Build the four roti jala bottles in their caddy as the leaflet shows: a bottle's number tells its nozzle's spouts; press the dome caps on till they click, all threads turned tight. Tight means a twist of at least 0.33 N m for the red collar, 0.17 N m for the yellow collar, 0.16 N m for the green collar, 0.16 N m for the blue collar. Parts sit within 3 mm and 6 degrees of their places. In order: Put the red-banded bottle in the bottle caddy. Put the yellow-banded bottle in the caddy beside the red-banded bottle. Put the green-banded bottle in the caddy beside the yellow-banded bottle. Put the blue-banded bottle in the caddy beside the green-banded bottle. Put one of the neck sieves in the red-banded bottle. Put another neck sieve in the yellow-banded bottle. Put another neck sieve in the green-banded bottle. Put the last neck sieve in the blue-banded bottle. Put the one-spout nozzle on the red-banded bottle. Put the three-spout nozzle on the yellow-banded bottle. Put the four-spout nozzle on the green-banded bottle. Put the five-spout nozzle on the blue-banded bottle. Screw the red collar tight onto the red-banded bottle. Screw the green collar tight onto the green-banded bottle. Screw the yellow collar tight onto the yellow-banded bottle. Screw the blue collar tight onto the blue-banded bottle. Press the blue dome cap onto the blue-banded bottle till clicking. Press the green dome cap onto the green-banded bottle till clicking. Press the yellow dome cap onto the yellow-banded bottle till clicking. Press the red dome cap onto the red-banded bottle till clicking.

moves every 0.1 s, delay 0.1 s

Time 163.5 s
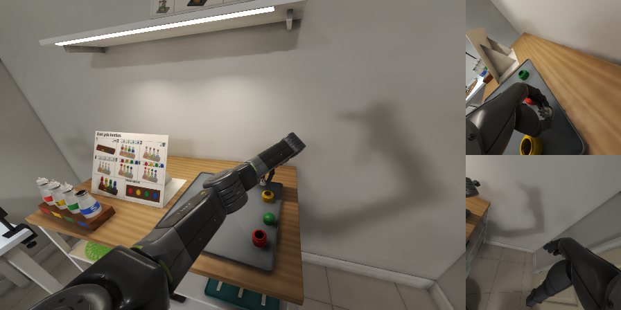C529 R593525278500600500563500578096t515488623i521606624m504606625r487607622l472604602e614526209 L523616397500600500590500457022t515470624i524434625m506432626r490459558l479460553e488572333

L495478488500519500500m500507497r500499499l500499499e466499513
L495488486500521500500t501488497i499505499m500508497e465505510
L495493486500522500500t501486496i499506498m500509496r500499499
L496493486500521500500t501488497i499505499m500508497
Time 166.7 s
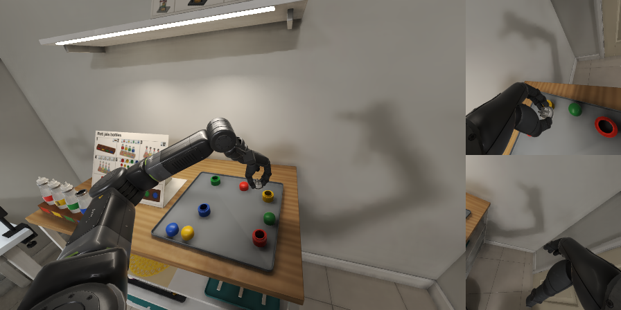C529 R593525278500600500563500578096t515488623i521606624m504606625r487607622l472604602e614526210 L513589359500600500411500454021t515470624i523435625m506432626r490457556l478458551e419568333

L496492486499522500500
L496492485499522500500
L496492486500521500500
L496492486500521500500
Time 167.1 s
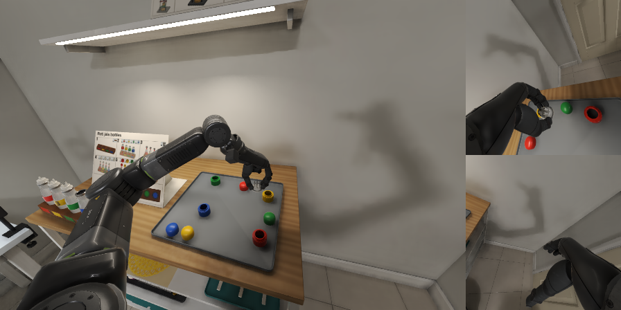C529 R593525278500600500563500578096t515488623i521606624m504606625r487607622l472604602e614526210 L511587354500600500402500481021t515470624i523435625m506432626r490457556l478458551e418568332

L496492486500522500500
L497492485500522500500
L497492486500522500500e506498503
L496492485500521500500
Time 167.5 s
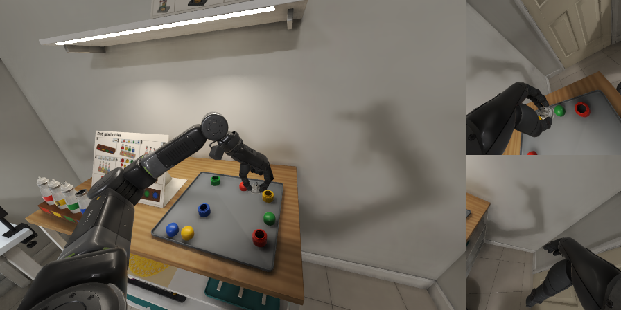C529 R593525278500600500563500578096t515488623i521606624m504606625r487607622l472604602e614526210 L510584349500600500400500510021t515470624i523435625m506432626r490457556l478458551e419568333

L496492486499521500500
L496492486499521500500
L497493486500522500500
L497493486500522500500
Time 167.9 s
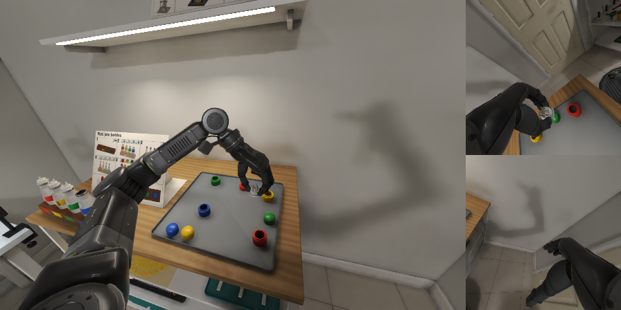C529 R593525278500600500563500578096t515488623i521606624m504606625r487607622l472604602e614526210 L508582344500600500407500537021t515470624i523435625m506433626r490457556l478458551e422568334

L496492485500522500500
L496491485500521501500
L496492486500521501500
L496493486500521501500
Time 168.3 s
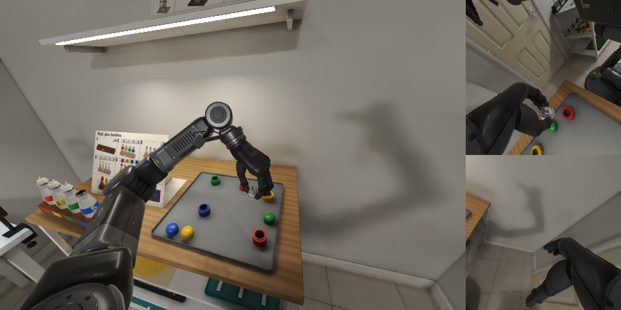C529 R593525278500600500563500578096t515488623i521606624m504606625r487607622l472604602e614526210 L507579339501600500422500562021t515470624i523435625m506433626r490457556l478458551e427568336

L496493486500522500500
L497492486500521500500
L496492486500521500500e514498504
L496492485500522500500e513493504
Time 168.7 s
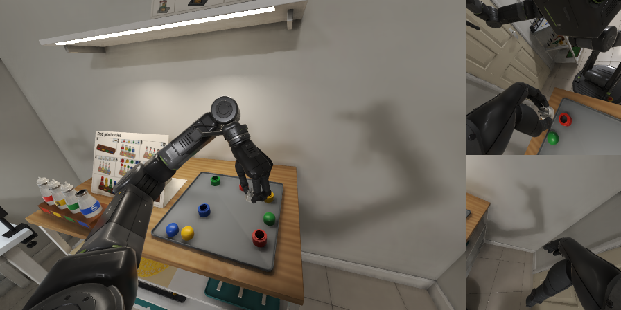C529 R593525278500600500563500578096t515488623i521606624m504606625r487607622l472604602e614526210 L505577334500600500442500581021t515470624i523435625m506433626r490457556l478458551e432568338

L496493485500522501500e508487503
L496492485500522501500e507483503
L496492486500521500500e508484503
L496492486500521500500e509486503
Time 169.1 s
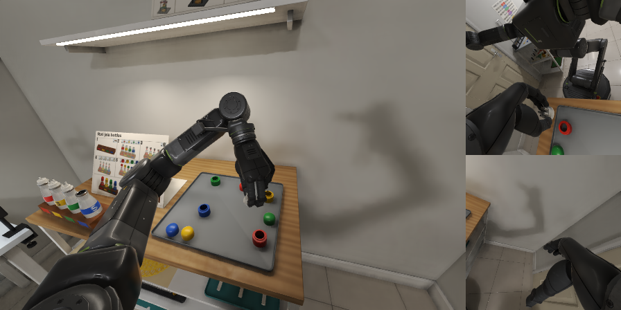C529 R593525278500600500563500578096t515488623i521606624m504606625r487607622l472604602e614526210 L504574329500600500468500595021t515470624i523435625m506433626r490457556l478458551e436564339

L497493486500522500500e511487503
L496495486500521500500e509487502
L496500487500520500500e507489501
L496508489500516501500e502491500
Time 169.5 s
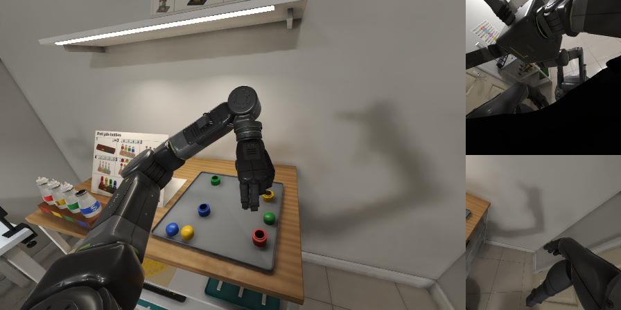C529 R593525278500600500563500578096t515488623i521606624m504606625r487607622l472604602e614526210 L503572324500600500496500600021t515470624i523435625m506433626r490457556l478458551e439559340

L498516493e497496499
L499518497499503500500
hold
hold
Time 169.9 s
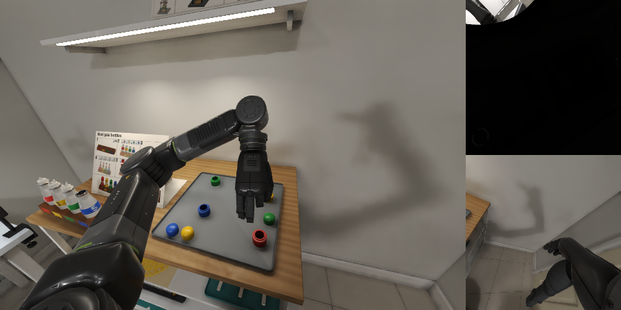C529 R593525278500600500563500578096t515488623i521606624m504606625r487607622l472604602e614526210 L502577321500600500510500599021t515470624i523435625m506433626r490457556l478458551e439557340

L500499499
hold
Lt500490497m500509496
B499503500
B496509500
L499499499 B493517500
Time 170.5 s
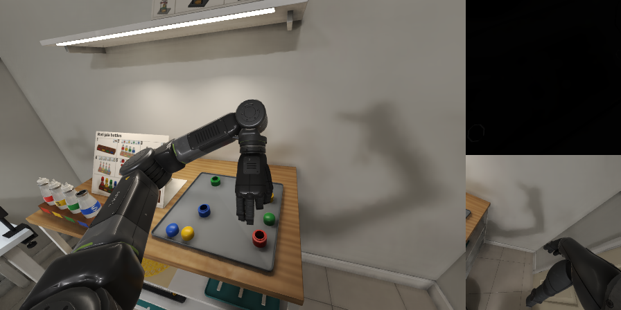C529 R593526278500600500563500578096t515488623i521606624m504606625r487607622l472604602e614526210 L502578321500600499510501599022t515470624i523435625m506433626r490457556l478458551e438558340

B490524500
B488531500
B485537500
B483542499
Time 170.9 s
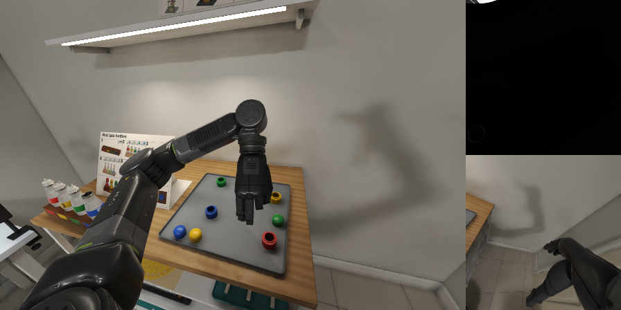C529 R593526278500600500563500578096t515488623i521606624m504606625r487607622l472604602e613526210 L502578321500600500510500599022t515470624i523435625m506433626r490457556l478458551e438558340

B480548499
B478553499
B476558500
B475561500
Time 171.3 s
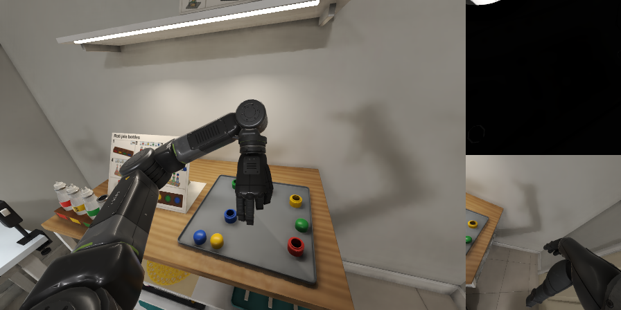C529 R593526278500600500563500578096t515488623i521606624m504606625r487607622l472604602e613526210 L502578321500600499510501599022t515470624i523435625m506433626r490457556l478458551e438558340

B473565499
B473567499
B471570499
B471571500
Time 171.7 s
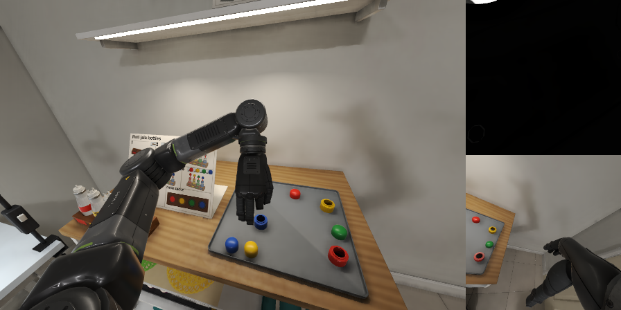C529 R593526278500600500563500578096t515488623i521606624m504606625r487607622l472604602e614526210 L502578321500600499510501599022t515470624i523435625m506433626r490457556l478458551e438558340

B471572499
B471571499
B471570499
B472569500
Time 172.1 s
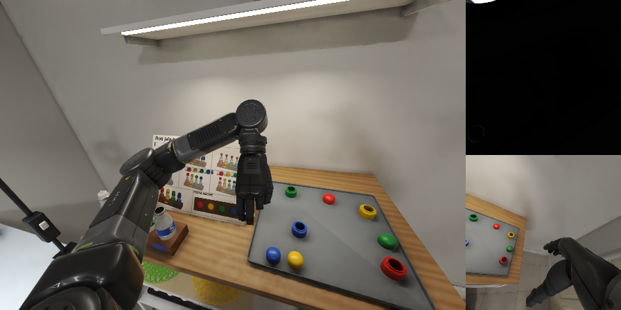C529 R593525278500600500563500578096t515488623i521606624m504606625r487607622l472604602e615526209 L502578321500600499510501599022t515470624i523435625m506433626r490457556l478458551e439558340

B474565500
B475562500
B476558499
B477555499
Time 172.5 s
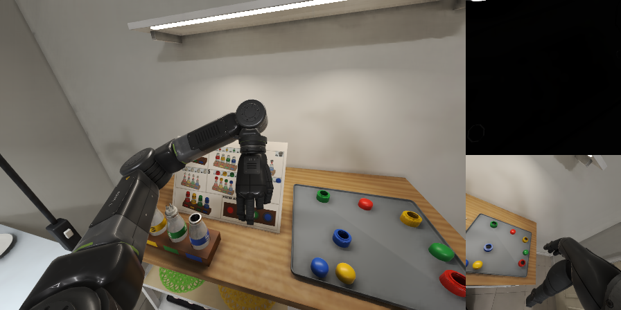C529 R593525278500600500563500578096t515488623i521606624m504606625r487607622l472604602e615526209 L502578321500600499510501599022t515470624i523435625m506433626r490457556l478458551e439558340

B480549499
B482544500
B485538500
B487532500
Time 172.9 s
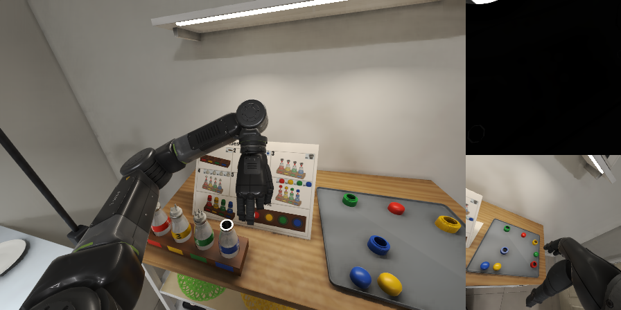C529 R593525278500600500563500578096t515488623i521606624m504606625r487607622l472604602e615526209 L502578321500600499510501599022t515470624i523435625m506433626r490457556l478458551e440558340

B490525500
B492518500
B495511500
Lt502489497i499502499
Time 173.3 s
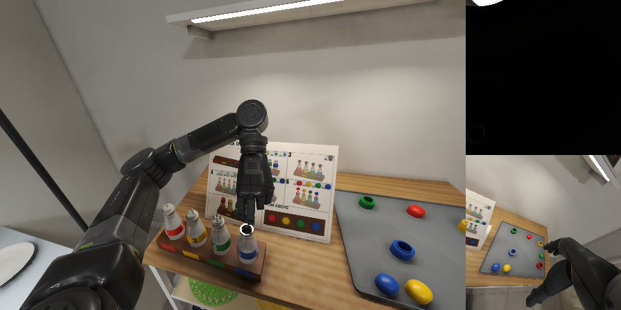C529 R594525278500600500563500578096t515488623i521606624m504606625r487607622l472604602e615526209 L503578321500600499510501599022t515470624i523435625m506433626r490457556l478458551e440558340

hold
hold
hold
hold
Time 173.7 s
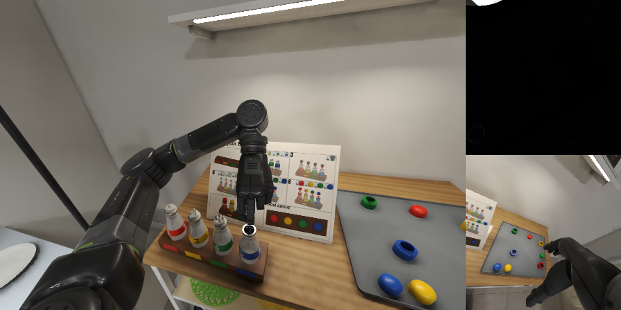C529 R593526278500600500563500578096t515488623i521606624m504606625r487607622l472604602e614526209 L502578321500600499510501599022t516470624i523434625m506433626r490457556l478458551e439558340

hold
hold
hold
hold
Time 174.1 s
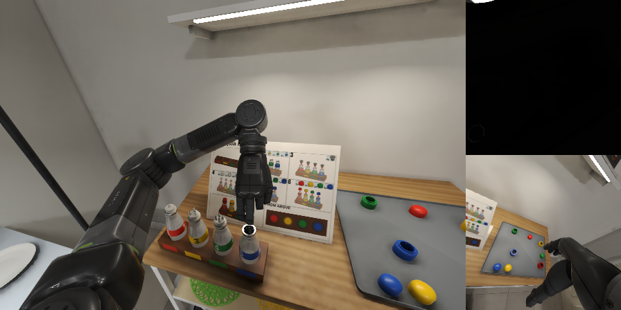C529 R593525278500600500563500578096t515488623i521606624m504606625r487607622l472604602e614526210 L502578321500600499510501599022t516470624i523434625m506433626r490457556l478458551e439558340

L501501498500497500500t500489497i500503500m500508496
L501503496500494500500
L501506495501491500500
L502507494501490500500
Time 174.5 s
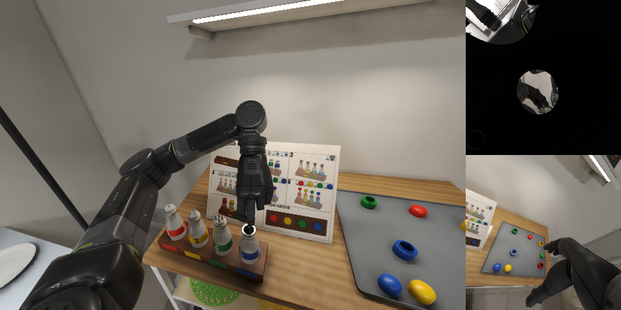C529 R593525278500600500563500578096t515488623i521606624m504606625r487607622l472604602e614526210 L502579321500600499507501600022t516470624i523434625m506432625r490457556l478458551e438558340

L502506495501491500500
L502504495500493500500
L501502497500496500500
hold
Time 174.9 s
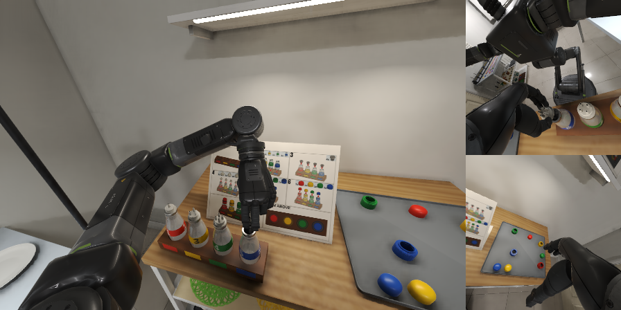C529 R593525278500600500563500578096t515488623i521606624m504606625r487607622l472604602e614526210 L503582319500600500496500600022t515470624i523434625m506432625r490457556l478458551e435559339

hold
hold
L498504498
L497510497
L497514497
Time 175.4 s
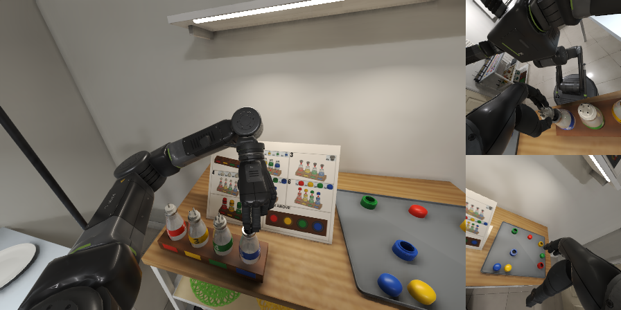C529 R593525278500600500563500578096t515488623i521606624m504606625r487607622l472604602e614526210 L503582319500600500494500600022t515470624i523434625m506432625r490457556l478458551e435560339

L499514498
L500513499
L500511499
L500508499t500488497i500503499m500509497
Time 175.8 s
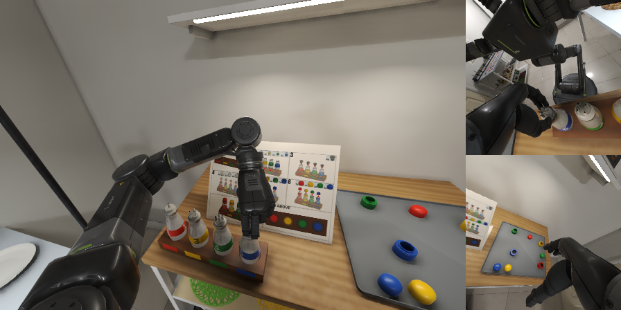C529 R593525278500600500563500578096t515488623i521606624m504606625r487607622l472604602e614526210 L503588319500600500494500600022t515470624i523435625m506432625r490457556l478458551e433562338

L500508499500500500500t500486496i500503499
Lt501484495i500505498m500508498
Lt502483495i499506499
hold
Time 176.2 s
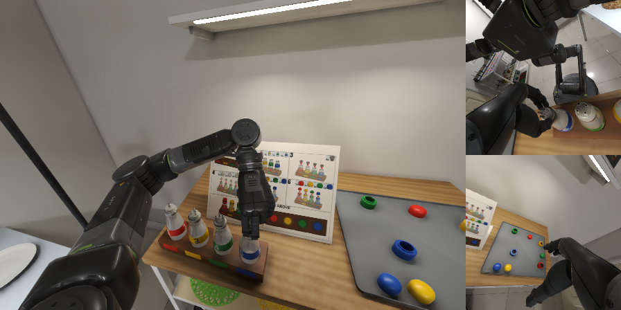C529 R593526279500600500563500578096t515488623i521606624m504606625r487607622l472604602e614526210 L503588319501600499494501600022t515471624i523436624m507433624r490457556l478458551e433562339

hold
L500499500
L500491500
L500484500
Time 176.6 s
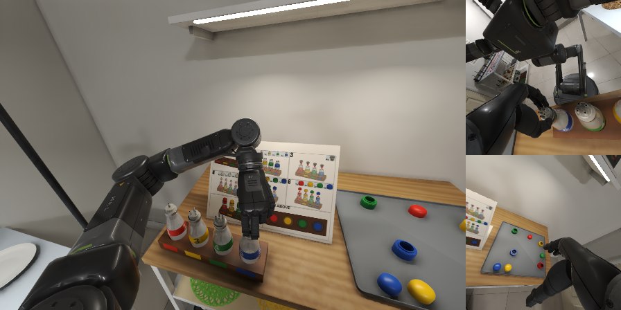C529 R593526279500600500563500578096t515488623i521606624m504606625r487607622l472604602e614526210 L503588319500600499494501600021t515471624i523436624m507433625r490457556l478458551e433562339

L499480499t501488497i499505499e503490501
L499485498t501490498i500504499m499508498e500490500
Le500495500
L500498499m500507497
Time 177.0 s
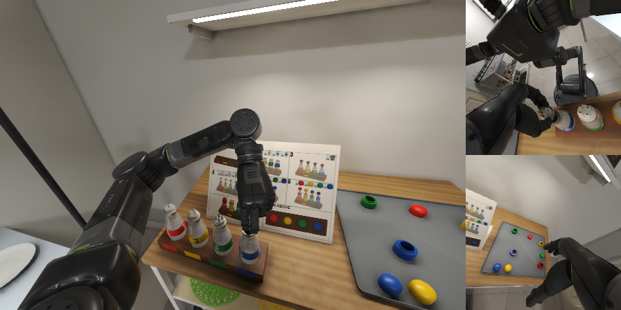C529 R593525278500600500563500578096t515488623i521606624m504606625r487607622l472604602e614526210 L502582318500600500494500600021t515470624i523435625m506433626r490457556l478458551e434559339

hold
hold
hold
L500507499
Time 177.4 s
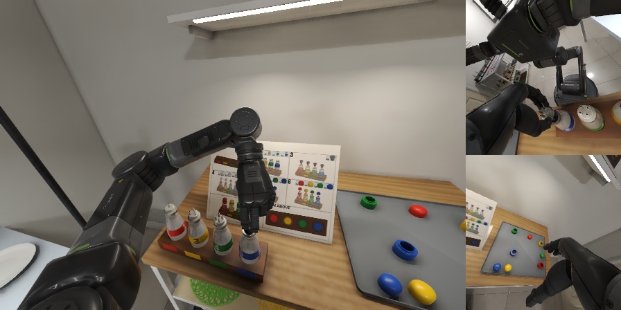C529 R593525278500600500563500578096t515488623i521606624m504606625r487607622l472604602e614526210 L502582319500600500494500600021t515470624i524435625m507432626r490457556l478458551e434559339

L500514499
L500520499
L500519499
L500513499
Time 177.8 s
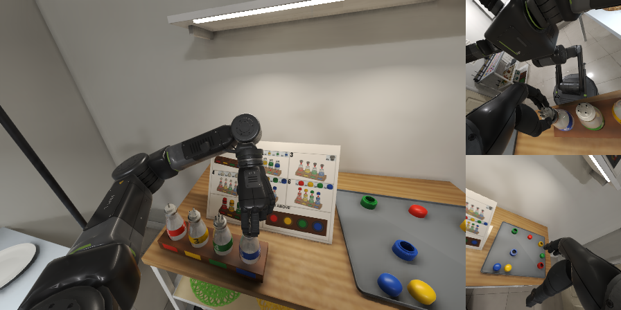C529 R593525278500600500563500578096t515488623i521606624m504606625r487607622l472604602e614526210 L503586319500600500494500600021t515470624i524435625m507432626r490457556l478458551e433561338

hold
Lt501487496i499504499m499508497
Lt501486496i499505499m499509497
Lt501484495i499506498
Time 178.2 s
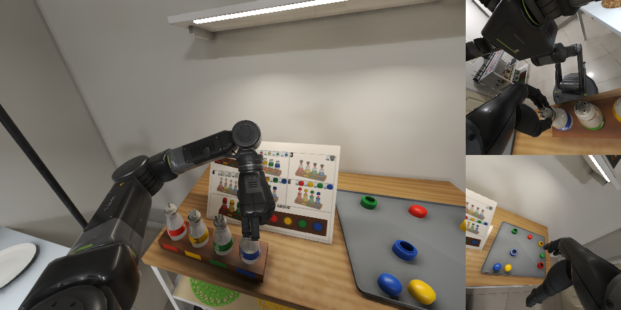C529 R593525278500600500563500578096t515488623i521606624m504606625r487607622l472604602e614526210 L503589319500600500494500600021t515471624i524436625m506433625r490457556l478458551e433562339

L500501499t501492498i500503499m500505498
L500499499t501500500i501500500m501500500
Lt500501500i500499500m500499500
Lt500502500i500498500m500498500
L499493499t500502500i499497500m500497500
